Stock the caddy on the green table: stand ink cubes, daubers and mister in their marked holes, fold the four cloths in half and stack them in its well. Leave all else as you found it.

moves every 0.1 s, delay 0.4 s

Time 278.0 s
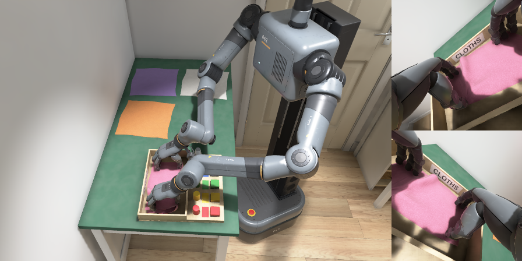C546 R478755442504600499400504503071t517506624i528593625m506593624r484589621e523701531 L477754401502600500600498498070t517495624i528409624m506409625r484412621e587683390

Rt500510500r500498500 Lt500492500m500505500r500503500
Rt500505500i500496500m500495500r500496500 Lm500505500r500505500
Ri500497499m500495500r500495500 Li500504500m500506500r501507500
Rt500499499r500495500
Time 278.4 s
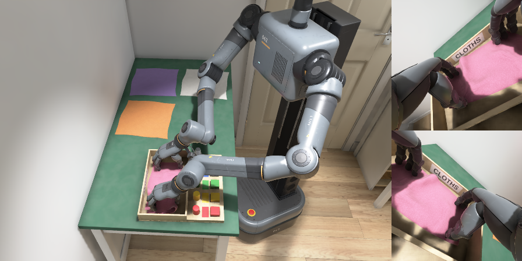C546 R478755442504600500400504503070t517505624i528591625m506593624r484588621e523701531 L477754401501600500600498498065t517491624i527412625m506409624r484414621e587683390

Rt500491500i500502500m500499501r500504500 Lt500501499m500504500r500504500
Rt500488500i501507500m500504501r499508500 Lm500503500r500504500
Ri501508500m500505501
Ri501507500
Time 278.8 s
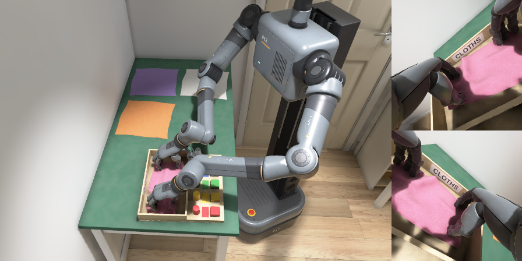C546 R478755443503600500400503503056t517515624i527586625m506589624r484585621e523701531 L477754401502600500600498498052t517484624i527418625m506413624r484418621e587683390

Ri500501500m500505500
Rt500498499i500498500m500505500 Lt500500501
Rt500498499m500505500
Rt499498500m500505501
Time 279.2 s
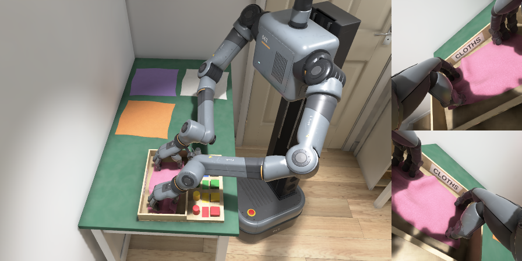C546 R478755443504600500400504503068t517505624i528591625m506588624r484590621e523701531 L477754401502600500600498498049t517484623i527420625m506418624r485424621e587683390

Rt499498500
hold
Rt500499500
hold
Rm500503500
hold
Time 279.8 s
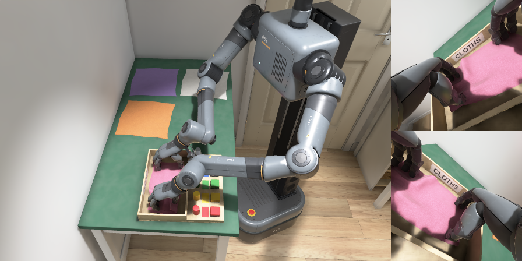C546 R478755442503600500400504503073t517502624i528591625m506592625r483591621e523701531 L477754401502600500600498498049t517485624i527420625m506418624r485425621e587683390

R499499500m500502500 L500499500
R499496500500500500500 L500496500500500500500
R499491499 L500491499i500501500r500501500
R500486499t500502500i500498500m500498500r500499500 L500487500500501501500m500501501
R500484500t500504500m500499500r500496500 L499485500t500502500i500499500m500499501r500498500
R499485501500500501500t501512501i500493501m500497500r500495500 L498485500501500501500m500500501r500496500
R498486501t500504500i500497500m500496500r500498500 L497485500t500507500i501494500m500496500r499490500
R497486500t500503500i500496500m500495500r500497500 L498486500500500501500t500503500i500498500m500500499r500495500
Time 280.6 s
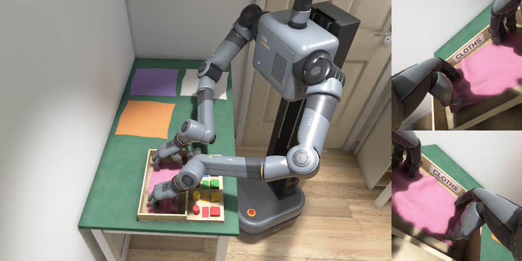C546 R478754442504600500400504503074t516501624i528591625m506594625r483591621e523701531 L477753401502600500600498498049t517485624i527421625m506419624r485425621e588682390

R497486500501500501500m500495500 L498486500t500503500i500498500m500499500r500496500
R498486500t500502500i500497500m500495500r500496500 L498486500t500499500i500502500m500502500r500500499
R498488500t500501500i500499500m500499500 L497487500i500501500m500501500
R498491500t500509500i500495500m500498500 L498490500t500498500i500502500r500501500
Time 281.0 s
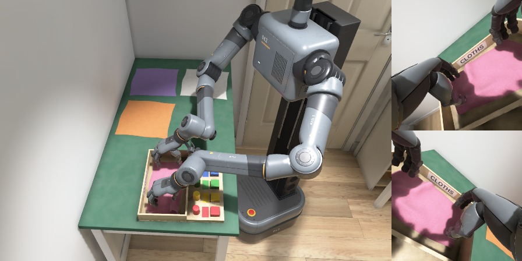C546 R478747442503600500400503503062t517509624i527586625m506591625r484587621e521700531 L477746401500600501600500497052t517487624i527419625m506418625r485421621e589680388

R499493500t500500499i500499500m500498500 L499493500t500496500m500501500
R499494500t500503500i500497500 L499495500500500501500t500499500
Rt500498500i500501500m500498500
Rt500499500
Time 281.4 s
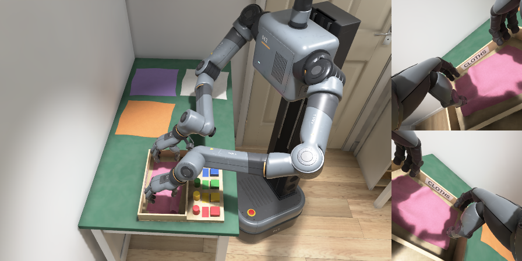C546 R477741442502600500400502503058t517510624i527583625m506585625r484583621e520699531 L476740401499600500600501497054t517489624i527418625m506418625r484418621e589678387

hold
Rm500499500
hold
hold
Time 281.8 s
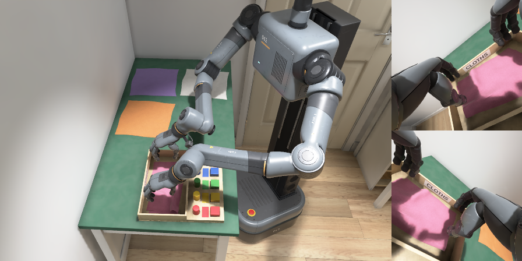C546 R476739442502600500400502503053t517513624i527581625m506584625r484583621e520698530 L475738401499600500600501497051t517487624i527419625m506419625r484418621e589677387

hold
L501500500
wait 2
L500500500
hold
B500500497
B500500485
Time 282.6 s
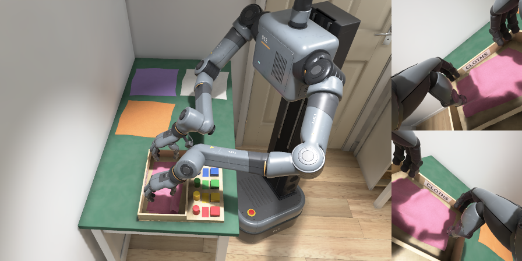C546 R476739442502600500400502503054t517512623i527582625m506582625r484583621e520698530 L475738401498600500600502497052t517487624i527419625m506419625r484419621e589677387

B500500468
R499500502 L499500502 B500500451
L498500503 B500500439
R499500503 L498500503 B500500434
B500500432
L501499500 B500500437
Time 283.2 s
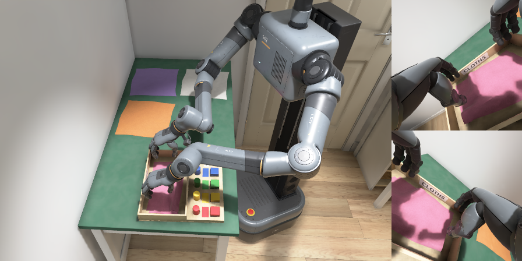C546 R475739445502600501400502506054t517512623i527582625m506582625r484583621e521698534 L473738404498600501600502495052t517487624i527419625m506419625r484419621e584677388

B500500447
B500500461
L501500498 B500500477
R501500498
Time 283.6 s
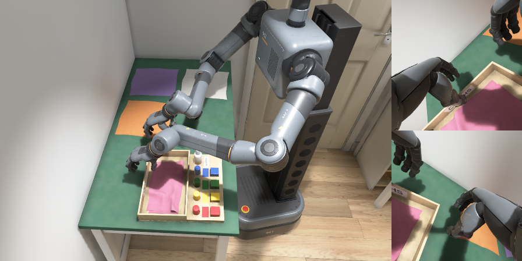C546 R464739476502600500404502526054t517512623i527582625m506582625r484583621e527698551 L453738435499600501597501474052t517487624i527419625m506419625r484419621e561677395

R501500497 L501500497
hold
hold
hold
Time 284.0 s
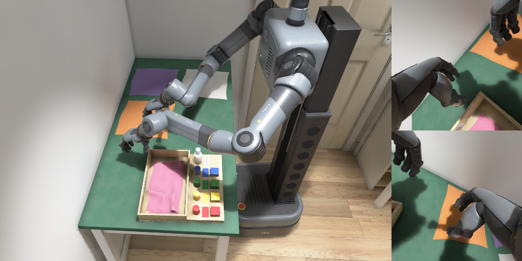C546 R461739494502600499408502538054t517512623i527582625m506582625r484583621e533698561 L446738456499600501592501462052t517487624i527419625m506419625r484419621e547677402

hold
R499500505500499500500i500499500r500499500 L500500504500499500500r500501500
R498500509t500501500i500500499r500498500 L499500508
R496501515500498500500t500505500i500498500m500498500 L499501514500498500500t500496500i500503500m500502500r500501500
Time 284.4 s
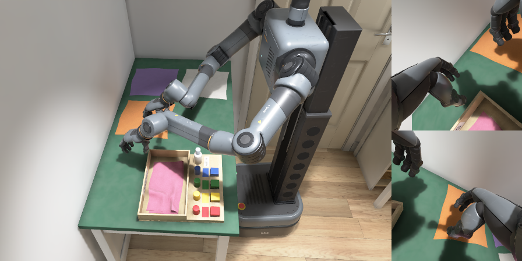C546 R461739493502600500408502538054t517512623i527582625m506582625r484583621e533698560 L446738454499600501593502462052t517487624i527419625m506419625r484419621e547677402

R494502521500497500500t500502500i500498500r500498500 L498501518500497500500t500499500i500502500r500502500
R492502526500496500500t500504500i500497500r500498500 L498502524500496500500t500496500i500503500
R491503530500495500500t501509499i500494499m500497499r500497500 L497502527499496500500t500491498i500505499m500504499r500503500
R491503533500495501500t500501500i500499500m500499500 L497502530499496500500t500498500i500501500m500501500
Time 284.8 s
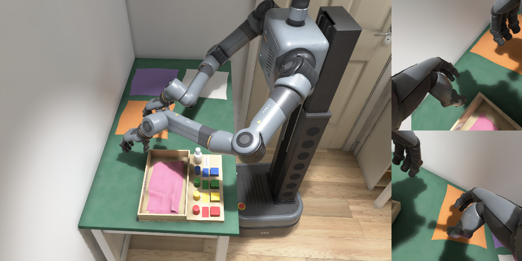C546 R461739495502600500407502537053t517512623i527581625m506582625r484582621e533698562 L446738456499600501593501463052t517487624i527419625m506419625r484419621e547678402

R491503535500495501500t500507499i500496500m500497499r500497500e505498531 L496501531500495500500t500494499i500504499m500503499r500503500
R490502535500495500500t499498501i500499501m500498501 L496502532500495500500t500502500i500500501m500501500
R490503535499495500500t500502500i500498500m500499500r500497500 L496503532500495501500t500501500i500502500m500502500r500503500
R491506534499495500500t501509499i500494500m500497500 L497506533500494501500t500499500m500500501
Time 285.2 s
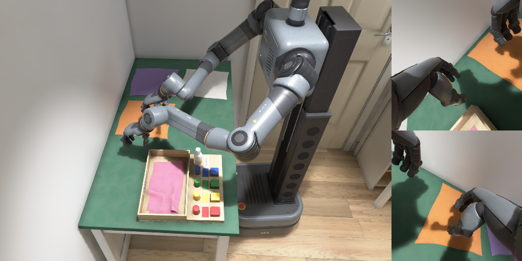C546 R458740506502600500405502532045t517517623i526578624m506580625r485579621e535699571 L445739466499600501595501468044t517482624i526423625m506422625r485421621e544681408

R491509533500495500500t500501500i500498500m500496500r500497500 L498508534500494500500t500493499i500503499m500501500r500502500
R490511533500495501500t500503500i500498500m500498500 L498511533500495500500t500500501i500501500e490506527
R491514533500495501500t499496501m500499500r500498500 L498514531500495500500t500496500i500503500m500503500r500502500
R492515531500495500500m500498500 L498515528500495500500t500502500i500500501m500502500
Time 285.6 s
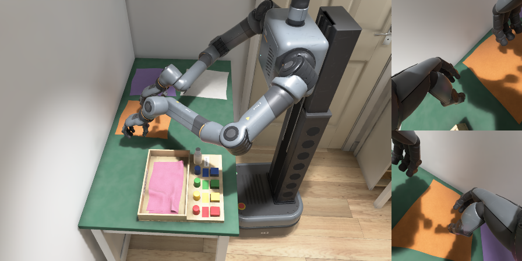C546 R454741519501600500403501525040t517520623i526575625m506577625r485577621e537698584 L443740478499600500597501474039t517480623i526425625m506424624r485424621e539686417

R492515527500496500500t500498500e505495515 L499514526500496501500t500497500i500501500m500501500
R494516519500497500500 L500515519t500502500m500502500
R497517511 L500517511500498500500
R499515504 L500515504500499500500
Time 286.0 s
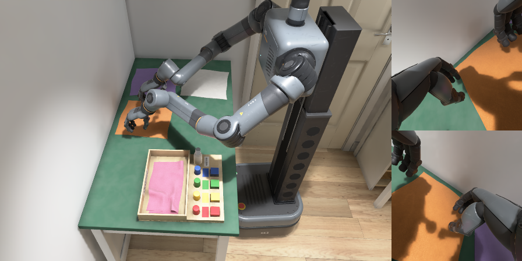C546 R449746535501600500401501516033t517523623i526572625m506574625r485574621e541697593 L442745494499600500599501484035t517478624i526427624m506425624r485426621e535689429

R500511500 L501512501
R501506500 L501507499
R501502500
hold
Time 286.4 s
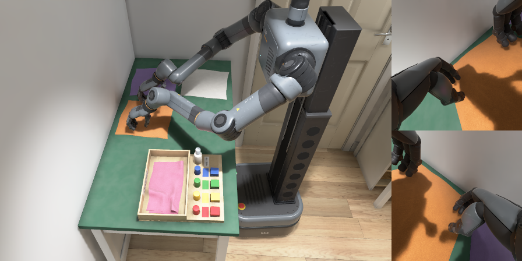C546 R447753545501600500401501512034t517521623i526572625m506572625r485573621e543696597 L441752502499600500599501488033t517478623i526428624m506428624r485427621e534692439

hold
hold
hold
R500500499
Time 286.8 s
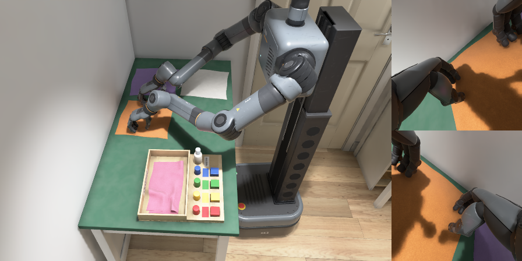C546 R447756545501600500401501512034t517521623i526572625m506572625r485573621e543697596 L442755502499600500599501488034t517479623i526428624m506428624r485427621e535693440

L499499499
R500499499
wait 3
R500501500 L501502500
R500503500 L501503500
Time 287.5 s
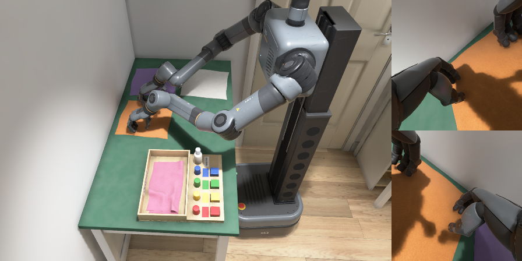C546 R447756544501600500401501512034t517521623i526572625m506572625r485573621e543697596 L441755502499600500599501488034t517479623i526428624m506428624r485427621e534693440

R500504500 L501503500
R500503500 L501502500
L501502500
hold
hold
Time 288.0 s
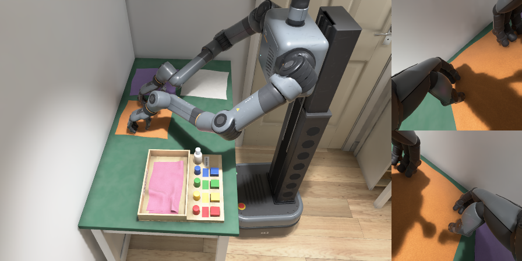C546 R447757544501600500401501512034t517521623i526572625m506572625r485573621e543697596 L442756502499600500599501488034t517479623i526428624m506428624r485427621e535693440

hold
R500501500 L500500500
R500502500 L500501500
R501502500 L500503500
R501503500 L500503500
L500504500
